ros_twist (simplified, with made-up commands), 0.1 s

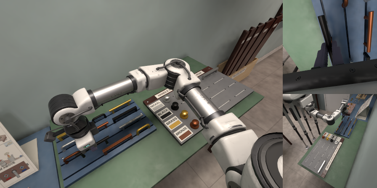R 615 278 125, 0 1 -100, 100 1 0, 11. Base. Camera 310 203 613, 63 -32 -71, -53 -85 -8

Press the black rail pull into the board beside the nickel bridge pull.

twist: {linear: {x: 0.004, y: -0.231, z: 0.005}, angular: {x: 0.00, y: 0.00, z: 0.00}}
gripper: {position: 0.000}
cmd_vel: {linear: {x: 0.000, y: 0.000}, angular: {z: 0.00}}
